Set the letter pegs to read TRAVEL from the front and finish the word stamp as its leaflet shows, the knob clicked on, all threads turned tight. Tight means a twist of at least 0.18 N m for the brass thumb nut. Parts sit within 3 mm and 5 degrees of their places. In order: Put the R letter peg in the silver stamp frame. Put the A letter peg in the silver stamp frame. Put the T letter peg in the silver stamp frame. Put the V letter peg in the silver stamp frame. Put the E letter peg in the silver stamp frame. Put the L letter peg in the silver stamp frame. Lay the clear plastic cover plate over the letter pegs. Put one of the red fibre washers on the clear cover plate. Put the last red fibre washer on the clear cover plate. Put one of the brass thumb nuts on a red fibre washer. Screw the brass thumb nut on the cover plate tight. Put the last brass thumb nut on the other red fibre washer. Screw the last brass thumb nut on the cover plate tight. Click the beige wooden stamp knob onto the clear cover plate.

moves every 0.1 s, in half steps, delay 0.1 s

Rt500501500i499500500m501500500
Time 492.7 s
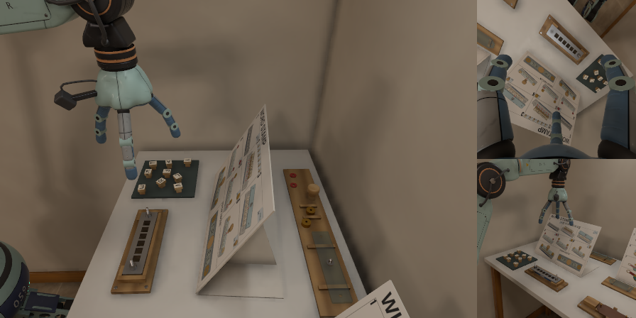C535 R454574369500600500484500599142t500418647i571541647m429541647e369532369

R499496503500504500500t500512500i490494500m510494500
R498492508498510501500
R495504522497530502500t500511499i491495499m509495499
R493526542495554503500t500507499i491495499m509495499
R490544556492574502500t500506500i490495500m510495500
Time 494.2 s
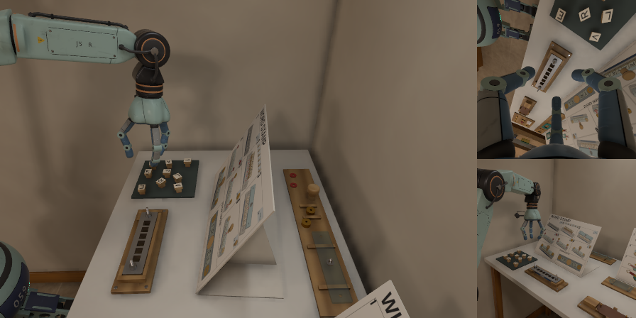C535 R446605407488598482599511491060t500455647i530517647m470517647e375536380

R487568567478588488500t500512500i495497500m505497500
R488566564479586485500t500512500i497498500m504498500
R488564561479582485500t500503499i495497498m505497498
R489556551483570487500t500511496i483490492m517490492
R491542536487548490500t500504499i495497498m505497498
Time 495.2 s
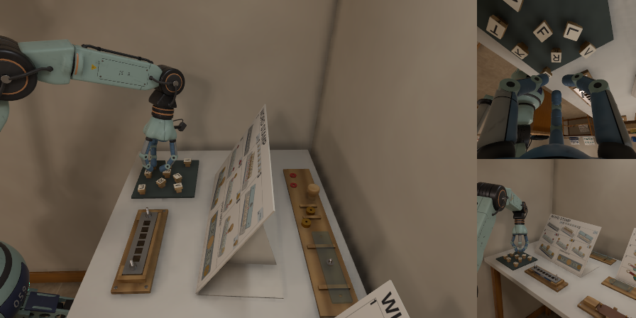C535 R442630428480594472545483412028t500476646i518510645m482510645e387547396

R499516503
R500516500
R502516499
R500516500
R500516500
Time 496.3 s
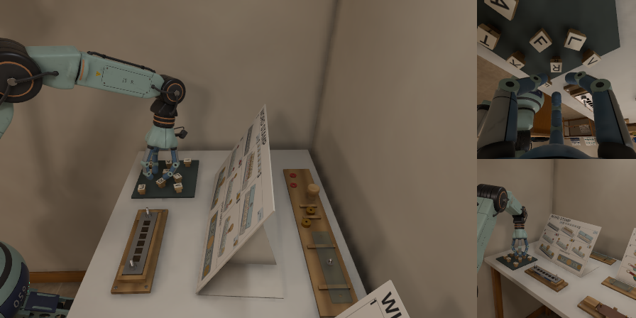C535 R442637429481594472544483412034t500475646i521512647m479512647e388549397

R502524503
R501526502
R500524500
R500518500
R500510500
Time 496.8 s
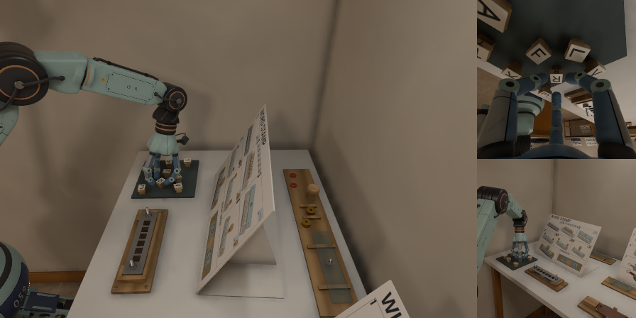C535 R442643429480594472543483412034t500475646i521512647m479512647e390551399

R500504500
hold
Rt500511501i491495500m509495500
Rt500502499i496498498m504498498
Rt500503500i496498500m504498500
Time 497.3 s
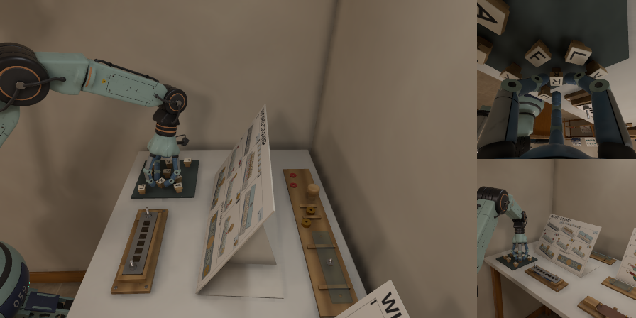C535 R442644429480594472543483412026t500480647i518510647m482510647e391551399

Rt500501500m503499500
Rt500506499i495497499m505497499
Rt500508498i492495497m507496497
hold
Rt500506498i493494496m504498498
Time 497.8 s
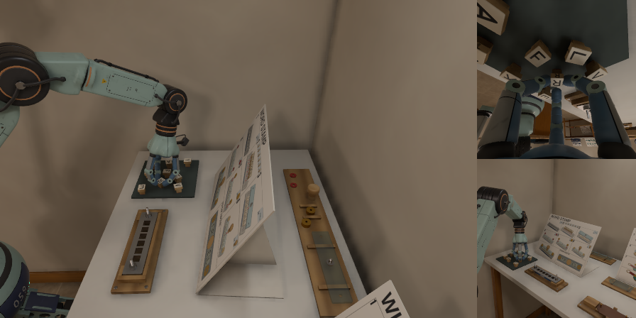C535 R442644429480594472543483412017t500482646i515511647m489507645e391551399

hold
Ri495493497
hold
R500494500
R500480500
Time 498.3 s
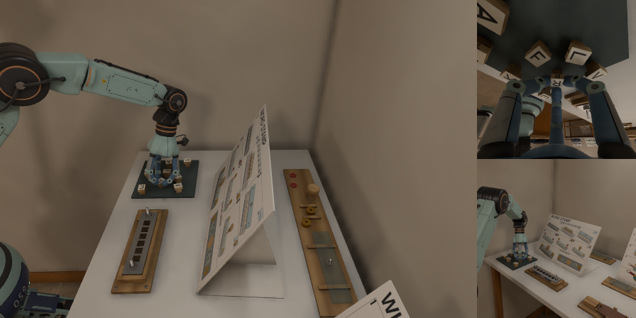C535 R442644429480594472543483412015t500482647i514511646m490506644e391551399

R500460496503494501500
R500440488506484501500i495492497
R501438471510466501500
R500454451517440501500
R499472437521420499500
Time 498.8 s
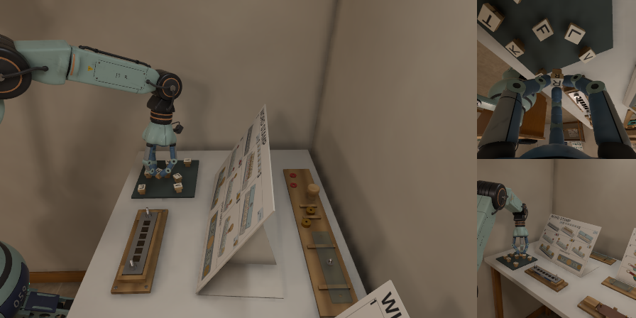C535 R442631425485595474560488421015t500482647i515510647m491506644e386546394

R500482434520414497500
R500486434514414496500
R500488434511414495500i496492496m500501500
R500490434507412493500
R500494434504412491500i495492497m500499500
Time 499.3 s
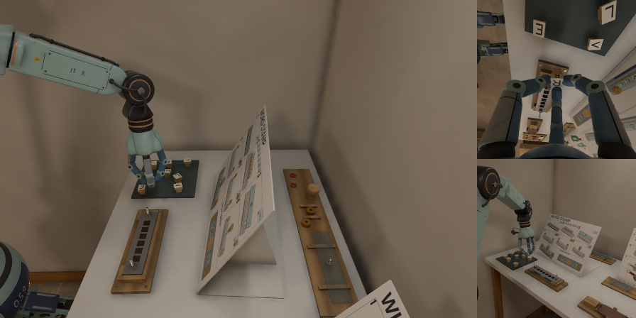C535 R443627407505599485599493487015t500482647i515510646m491506644e371533380

R500496434500412488500
R501498436497412488500
R501500436493414485500
R500502434491416482500
R499512442490426483500
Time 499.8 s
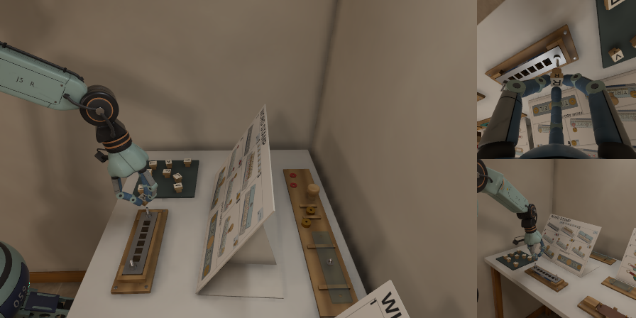C535 R444627390525597496576483563015t500482647i516509647m491505644e356527370

R499526456490442487500
R499534472490462492500
R500532488495482496500
R501524497
hold
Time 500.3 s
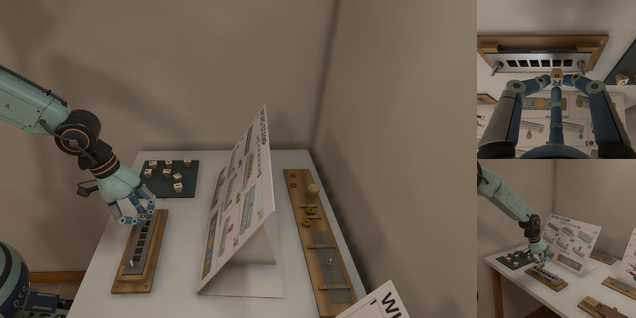C535 R444634382534594502545482588015t500482647i516509647m491505644e351526369

hold
hold
hold
R500506500501498497500
R498512501501496494500
R498514501501496494500
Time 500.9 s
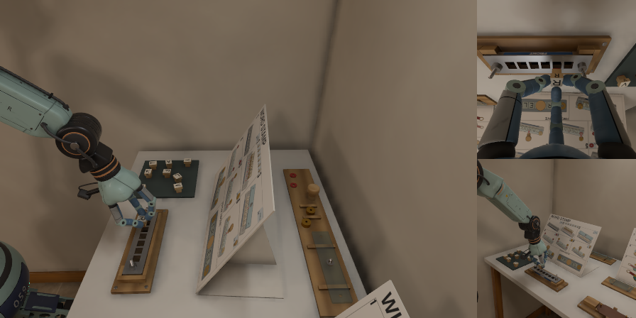C535 R444635382535594502544482588015t500482647i516509647m491505644e352526369

R498514501500498496500
R500516500
R500516500
R500514500
R498514501
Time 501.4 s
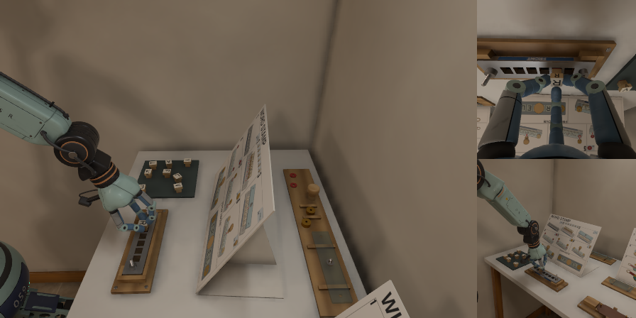C535 R444639382538593502542481589015t500482647i516509647m491505644e353527369

hold
hold
R500500500
hold
Rt500505498i496495497
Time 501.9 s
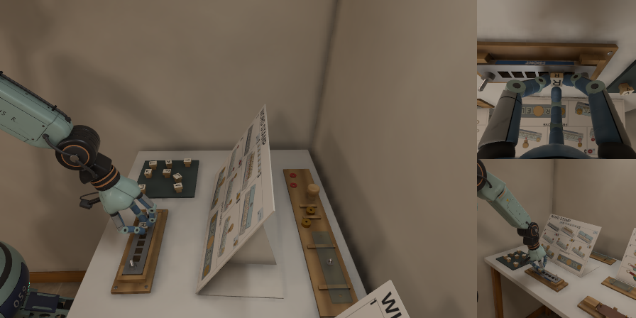C535 R444641382538593502542481589015t500482647i516509647m491505644e355527369

Rt500502499i499498499
Rt500499500i501500500m499501500
Rt500496500i503501500m497502500
Rt500495500i504502500m495503500
Rt500493500i506503500m491505502
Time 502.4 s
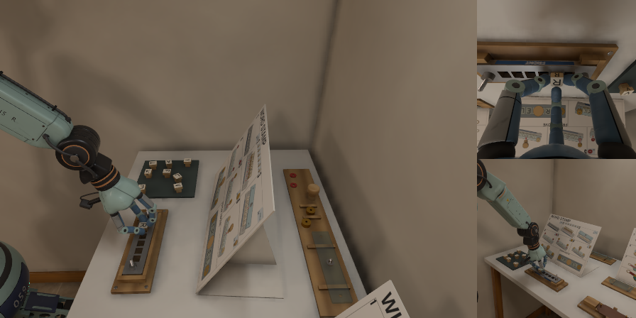C535 R444641382537593502542481589018t500480647i517511647m490506644e355527369

Rt500496500i504502500m491505502
Rm493504502
R500498500
R500488500
R501474502m499501501
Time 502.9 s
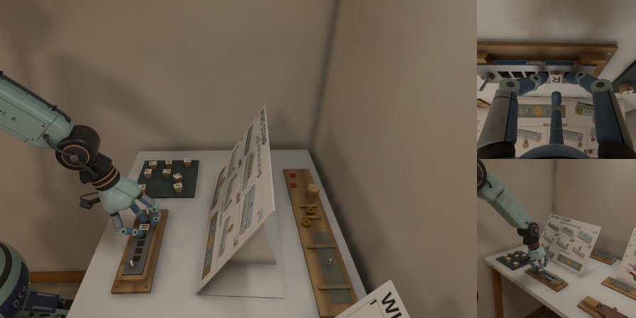C535 R444641382537593502542481589033t500475647i522513647m480511646e354527369

R501452506504506502500m499501501
R501436516508516505500
R501440537513538510500
R501454556518562517500t500498500i501501500m498501500
R503474566520574521500
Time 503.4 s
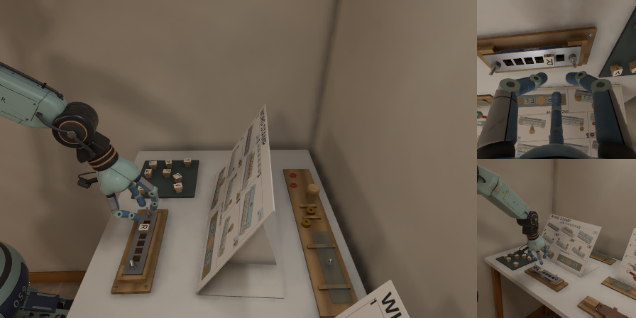C535 R443628386534594503556478580035t500475647i522513647m479512647e349526368

R504488571518580522500
R503496573516584523500
R503500573515584521500
R503502573512582519500
R502502572507584519500
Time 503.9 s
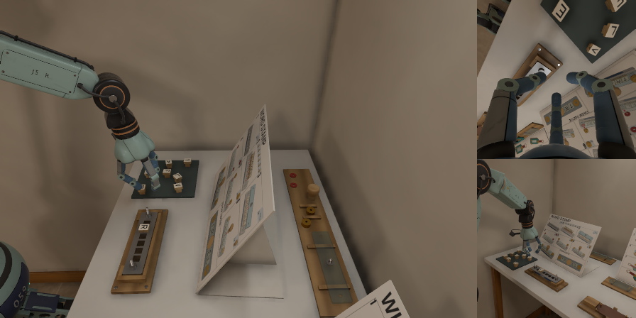C535 R444624405515599499597485517038t500473647i523514647m477513647e361529373

R502502572504584518500
R503504573502586518500
R502506572496584517500
R502508572494584518500
R502508572492584517500
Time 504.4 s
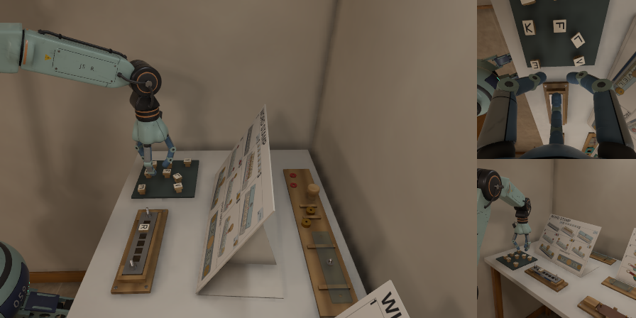C535 R443625425497600496581500442038t500473647i523514647m477513647e375536384

R502508572486584516500
R503508573483584515500
R502508572481582514500
R503510569481578514500
R502516564480574513500
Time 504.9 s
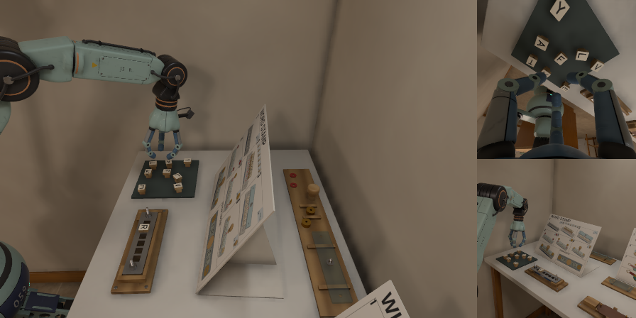C535 R443627444477597493517496401038t500473647i523514647m477513647e389550398

R501530547482554509500
R501542528487534506500
R498540513495516503500
R499530503
R500518500
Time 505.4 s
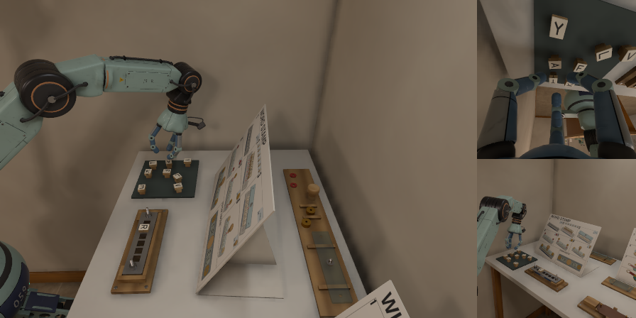C535 R443634455467594492474482405038t500473647i523514647m477513647e396562407

hold
hold
hold
R500506500500498500500
R500516500500494500500
R501524502500494500500
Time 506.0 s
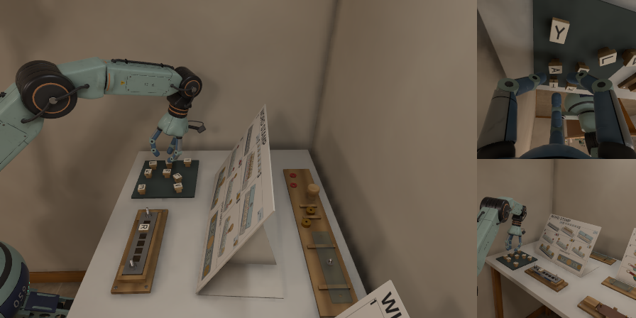C535 R443637455467594492475483405038t500473647i523514647m477513647e397563408

R501526502500496500500
R500524500
R498520501
hold
R500502500
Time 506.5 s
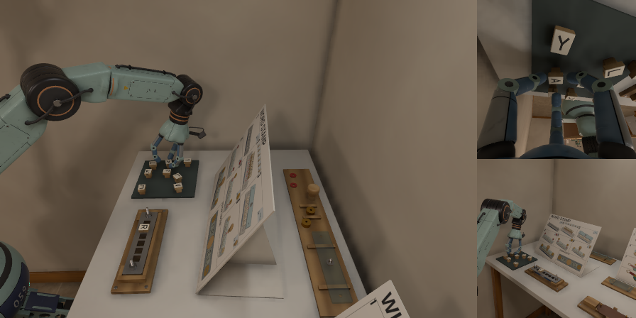C535 R443643455467594491478483404038t500473647i523514647m477513647e398565409

Rt500507500i494496500m506497500
Rt500504499i498498499m502499499
Rt500505498i493496497m507496497
Rt500505500i495497500m505497500
Rt500504501i497498501m503498501
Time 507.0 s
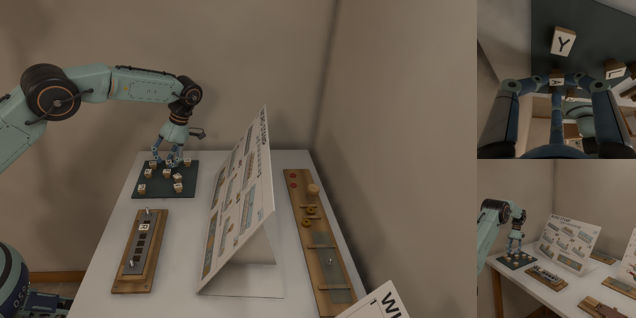C535 R443644455467594491478483404029t500477646i519511646m480511646e398565409

Rt500498501i503501501
Rt500500499i500499499m501499500
Rt500505498i494495497m504498498
Rt500508497i490494496m507496496
Rm506497497
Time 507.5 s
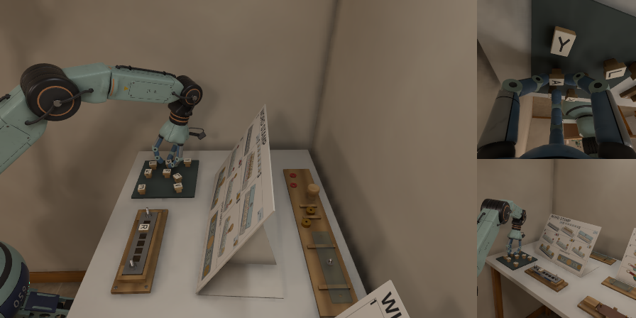C535 R443644455467594491478483404025t500478647i518511647m484509646e398565409

Ri494494497
Rt500506498i496492497
hold
R500498500
R500488500
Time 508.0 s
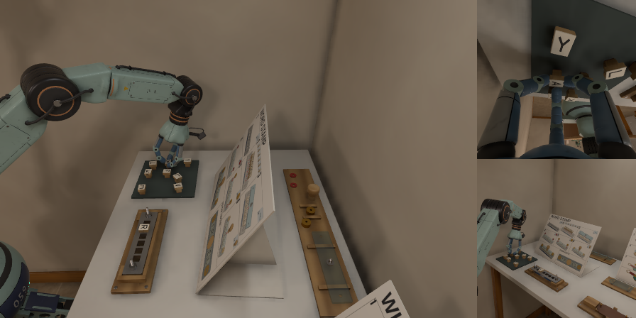C535 R443644455467594491478483404018t500480646i515512646m490506643e398565409

R499472498500498500500
R500452488502494499500
R499438472502486499500
R500446439502472496500
R497468408503458493500i496491497
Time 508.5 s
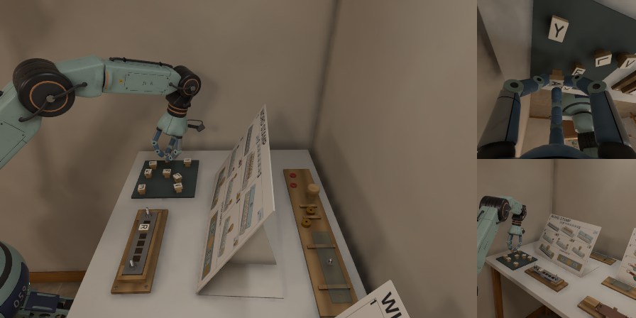C535 R443634452468594490483484403018t500480647i515512646m490506643e396561406

R497482392504448495500
R497488389504446495500
R497492389501446494500
R498492386500444496500
R497494389496446498500
